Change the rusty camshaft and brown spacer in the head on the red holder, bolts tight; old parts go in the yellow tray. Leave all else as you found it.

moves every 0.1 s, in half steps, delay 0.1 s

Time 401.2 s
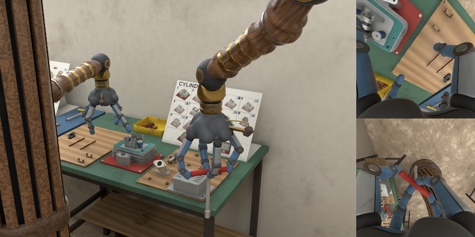C521 R522641512500600500404500473103t500439678i514500678m500561678r487500678e557506439 L417675679501600500438500422113t500572679i646500658m500439679r354500658e368610587

L441504537500508500500t500489500m500513500
L441506537500508500500t500488500m500513498
L439506537500506502500t500488500m500513493
L441504537502506502500t500488500m500512489
L441506535502506500500t500488499m500511486
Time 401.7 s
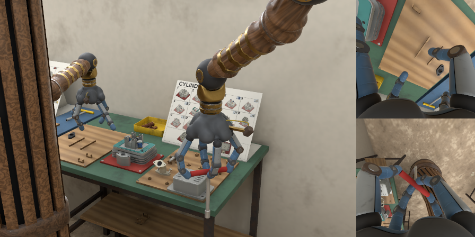C521 R522641512500600500404500473103t500439678i514500678m500561678r487500678e557506439 L401676689500600500432500426074t500554679i646500658m500460673r354500658e372610589

L439506535500508500500t500488494m500511490
L441506537500508502500t500488489m500511495
L443506535502506502500t500490488m500509498
L442508533502506502500t500488490m500505500
L444510533500506502500t500490494m500503500
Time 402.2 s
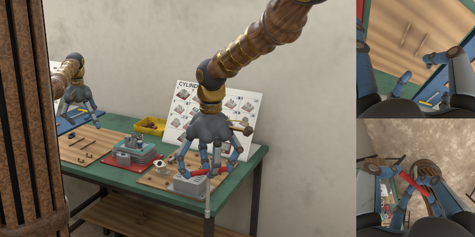C521 R522641512500600500404500472103t500439678i514500678m500561678r487500678e557506439 L385678699501600499427500431041t500535665i646500658m500474663r354500658e381610596

L448510533502506502500t500492497
L458516527502504502500t500495499
L468522518500504502500t500496500
L476526514t500507502i499500501m500503499r501500501
L480526512502502502500t500499500i500500499m499500500r501500500
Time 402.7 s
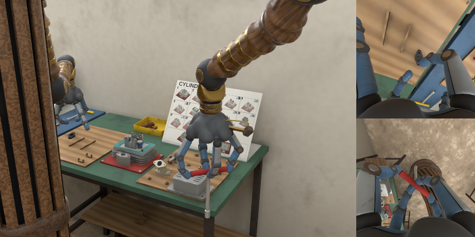C521 R522641512500600500404500473103t500439678i514500678m500561678r487500678e557506439 L375684706500600499424500435031t500527663i646500658m500476663r354500658e388609604

L488526506
L494524502t500495499i501500499m500499500r498500498
L496522500r497500497e510498506
L496518500r497500497
L498512500r495500496
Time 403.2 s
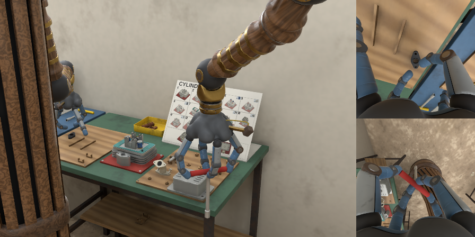C521 R522641512500600500404500473103t500439678i514500678m500561678r487500678e557506439 L373690707500600499424500435029t500525663i646500657m500476663r359500662e390608605

L496506500r495500496
L498502500
hold
hold
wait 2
L500500500
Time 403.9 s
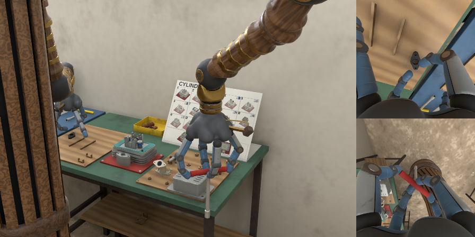C521 R522641512500600500404500473103t500439678i514500678m500561678r487500678e557506439 L373691707500600500424500435029t500525663i646500657m500476662r354500657e390608605

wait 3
L498512502500498500500
L496524502500496498500
L498528502
L498524502
L498522500
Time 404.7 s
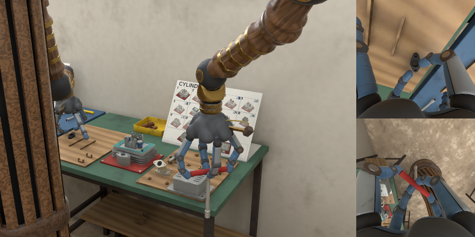C521 R522641512500600500404500473103t500439678i514500678m500561678r487500678e557506439 L373696708501600499425500434029t500525663i646500657m500476662r354500657e392608608

L496518498
L498510498
hold
Rt499530491m503459486
Lt500497500m500502500
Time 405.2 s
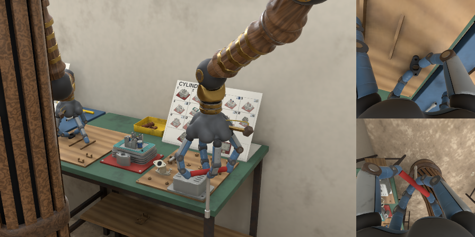C521 R522641512500600500404500473103t500439678i514500678m500561678r487500678e557506439 L373699708500600500425500434029t500524663i646500657m500476662r354500657e392608608

Lt500492500m500508500
Lt500494500m500505500
Lt500498499i497500502m500504498r502500502
Lt500497498i493500506m500505497r506500506
Li492500506r507500506
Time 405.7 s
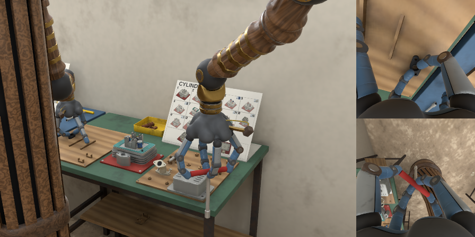C521 R522641512500600500404500473103t500439678i514500678m500561678r487500678e557506439 L373699708500600500425500434015t500518662i643500660m500483661r356500659e392608608

L498498500i492500506r508500506
L498498500i492500506r508500506
L498496500i492500505m500504498r508500506
L498488500i492500505r508500505
L498482500i492500505r508500505
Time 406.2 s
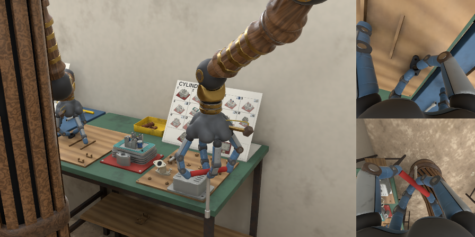C521 R522641512500600500404500473103t500439678i514500678m500561678r487500678e557506439 L373698708500600500425500434015t500517662i630500669m500483662r368500669e392608608

L498480498
L498480498i494500504r506500504
L498484500
L498492500i496500502
hold
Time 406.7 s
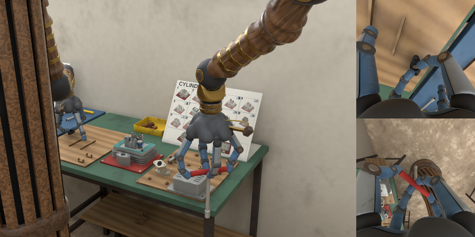C521 R522641512500600500404500473103t500439678i514500678m500561678r487500678e557506439 L373694708500600500425500434015t500517662i623500674m500483662r377500674e391608607

Lr500500499
hold
hold
L500474498500498500500t500498499i501500500r501500500
L504450494i503500499m500503498r499500500
L514440486500494500500t500499499i505500498r497500499
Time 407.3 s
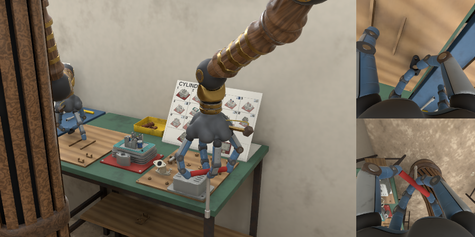C521 R522641512500600500404500473103t500439678i514500678m500561678r487500678e557506439 L374690708500600500426500433015t500518662i622500674m500483662r378500673e390608605

L524440472500488500500i505500497r495500497
L547450449500478500500i505500497m500502499r495500497
L567466431498468498500i505500497r495500497
L577478421498464498500i505500497r495500497
L579486419498462498500t500499500
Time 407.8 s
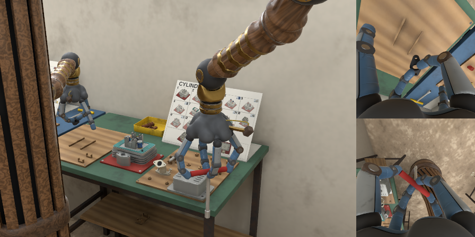C521 R522641512500600500404499473103t500439678i514500678m500561678r487500678e557506439 L386676695499600501441500420015t500518662i630500670m500483662r371500670e371610590

L581490417498462496500i503500498r497500498
L583490417498464496500
L583490417498464498500
L583490417498462498500
Rt499530491m501459487 L583490417498462496500
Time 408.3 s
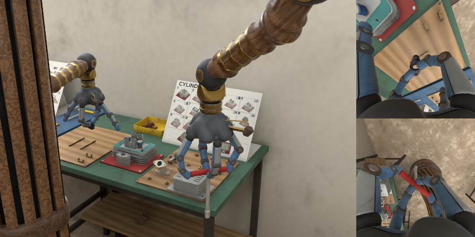C521 R522641512500600500404500473103t500439678i514500678m500561678r487500678e557506439 L409673672499600501473501404015t500518663i633500668m500483662r367500668e359608580

L583488419498462496500i501500499r498500499e488496488
L581488419498462498500
L581490419498462498500
L579498421498464498500
L573506425498468498500
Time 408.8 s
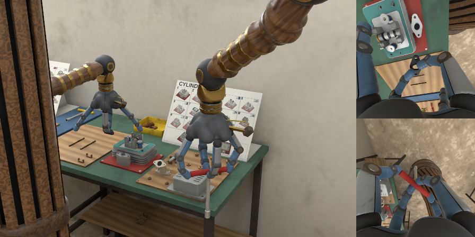C521 R522641512500600500404500472103t500439678i514500678m500561678r487500678e557506439 L432670649499600501510501400015t500518663i634500667m500483662r365500667e357608576

L555520443498476498500
L535534463498484498500
L520544480498490498500
L510548490498494498500
L504544494
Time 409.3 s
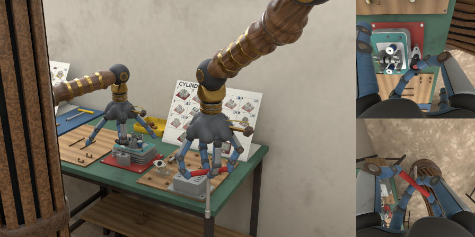C521 R522641512500600500404500472103t500439678i514500678m500561678r487500678e557506439 L444679637499600500528501404015t500518663i634500667m500483662r365500667e360608576

L498536498
L496520500
L496508500
Lt500498499i501500499
L498500500
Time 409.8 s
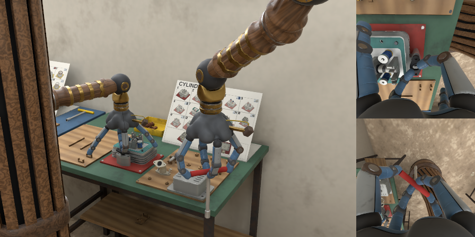C521 R522641512500600500404500472103t500439678i514500678m500561678r487500678e557506439 L444686637499600500528500404015t500518663i634500667m500483662r365500667e360608576

hold
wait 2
L496506500502500498500
L496512500
L496510500
L496506502
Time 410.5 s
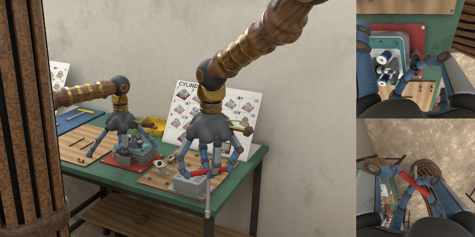C521 R522641512500600500404500473103t500439678i514500678m500561678r487500678e557506439 L444687637500600501528501404015t500517663i635500666m500483662r365500667e359608576

L498504502
L498502502
hold
L496500502
L494500500
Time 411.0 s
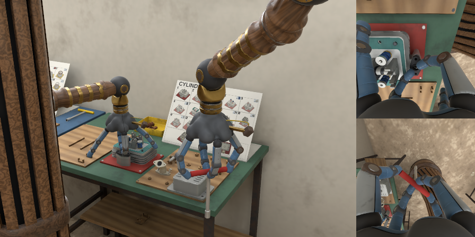C521 R522641512500600500404500472103t500439678i514500678m500561678r487500678e557506439 L444688637500600501528500404015t500517662i635500666m500483662r365500667e359608576

L494500498
L496500496
L498500496
L500500498
L502500500
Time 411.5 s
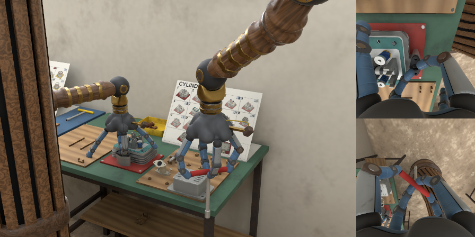C521 R522641512500600500404500472103t500439678i514500678m500561678r487500678e557506439 L444688637500600501528501404015t500517663i635500666m500483662r365500667e359608576

hold
L500500502
L498500502
L496502502
L494504500
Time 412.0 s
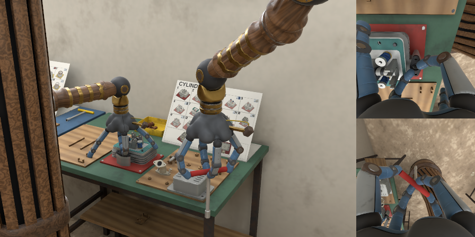C521 R522641512500600500404500473103t500439678i514500678m500561678r487500678e557506439 L444688637500600501528501404015t500517663i635500666m500483662r365500667e359608576

L496504500
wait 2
Lt500499499m500501499
Lt500500501m500501500
Lt500501500m500499500
Lt500502500m500498500
Lt500503500m500497500
Lt500504500m500496500
Lt500507500i505500497m500494500r495500497
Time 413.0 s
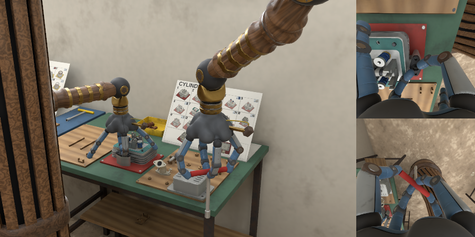C521 R522641512500600500404500472103t500439678i514500678m500561678r487500678e557506439 L444689637500600501528500404019t500519662i635500666m500481662r365500667e359608576

Lt500508501i508500494r492500494
Rt499530491i466500474m503459486r533500475 Lt500504501i508500494m500496501r491500493
Li506500495r494500495
L496490500t500499500m500498501r496500497
L496470500t500499500i502500498m500498501
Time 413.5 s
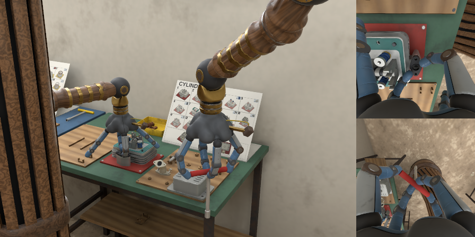C521 R522641512500600500404500473103t500439678i514500678m500561678r487500678e557506439 L444689637500600501528501404031t500526663i644500659m500475662r356500660e359608576

L498448500
L498428500m500501500
L498430500m500501500r499500499
L496448500
L496470500e502502510
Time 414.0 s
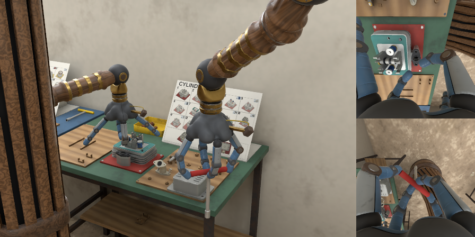C521 R522641512500600500404500472103t500439678i514500678m500561678r487500678e557506439 L444673637501600501528501404031t500525663i646500658m500475663r354500658e359608575

L498488500
L498496502
hold
hold
hold
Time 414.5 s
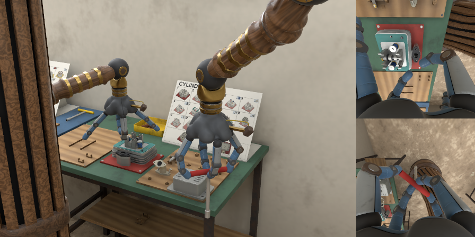C521 R522641512500600500404500472103t500439678i514500678m500561678r487500678e557506439 L444670637500600501528501404030t500525663i646500658m500475663r354500657e359608576

Lt500503503i499500502m500496503r502500502
Lt500521513i490500508m500478513r510500508
L498500500t500550520i477500516m500453519r523500516
Lt500566514i474500517m500434514r530500518
Lt500560502i477500511m500441504r526500514
Lt500536495m500459496r516500507
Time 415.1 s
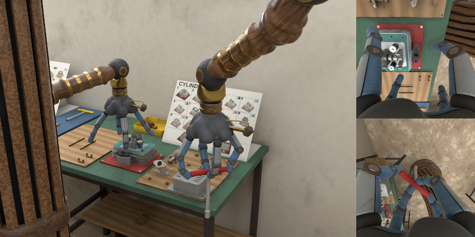C521 R522641512500600500404500473103t500439678i514500678m500561678r487500678e557506439 L444670637500600501528501404164t500594683i616500679m500410683r383500676e359608576

Lt500516496
hold
hold
L498486500t500489500i494500500m500505500r505500500
L500472500t500487500i489500500m500511500r511500500
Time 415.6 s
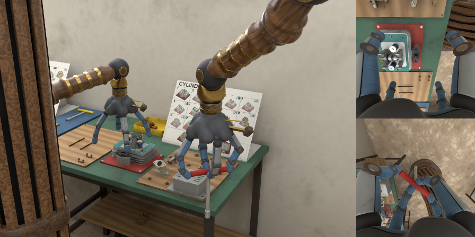C521 R522641512500600500404500473103t500439678i514500678m500561678r487500678e557506439 L444669637500600501528501404195t500607679i608500679m500392679r392500679e359608576

Rt499530491m501459486 L506468502500504500500t500489500i490500500m500512500r511500500
L512472502500506500500t500494499i490500499m500511499r510500499
L520472502500510500500t500495500i490500500m500511500r510500500
L530474504498514500500t500496500i490500500m500511500r511500500
L544486505498520500500t500494500i489500500m500512500r512500500
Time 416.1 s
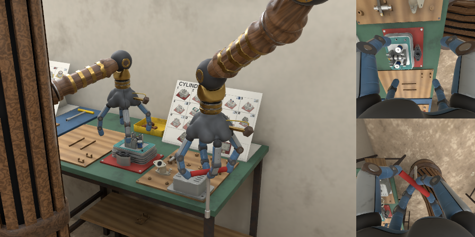C521 R522641512500600500404500473103t500439678i514500678m500561678r487500678e557506439 L449661637501600500520500402162t500593679i591500679m500411679r410500679e364609579

L552500507500524500500t500493500i490500500m500512500r511500500
L560510509500528500500t500492500i490500500m500512500r511500500
L566514507500530500500t500492500i489500500m500512500r512500500
L566516507500530500500t500492500i489500500m500512500r512500500
L566516507500530500500t500492500i489500500m500512500r512500500
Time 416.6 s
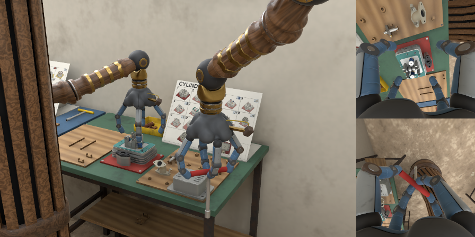C521 R522641512500600500404500472103t500439678i514500678m500561678r487500678e557506439 L467664639500600500494500400131t500581679i574500679m500429679r428500679e379611586

L566518509500530498500t500491500i489500500m500512500r512500500
L564520509500530498500t500491500i488500500m500512500r512500500
L564520507500530498500t500490500i488500500m500512500r512500500
L562520507500528498500t500488500i488500500m500512500r512500500
L550524505502522498500t500488500i487500500m500505500r511500500
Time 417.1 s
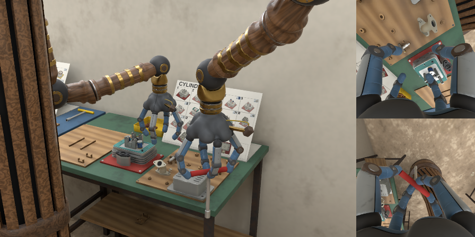C521 R522641512500600500404500472103t500439678i514500678m500561678r487500678e557506439 L486670641499600499465499406098t500565679i557500679m500447679r446500679e394610592

L536528503502518498500t500488500i494500500m500505500r506500500
L526530504500514498500t500488500i494500500m500504500r504500500
L520530504500510498500t500499499i496500499m500503499r503500499
L514532502500508498500t500499499i493500498m500506499r506500499
L508534500500506498500t500495500i498500500m500501500r501500500
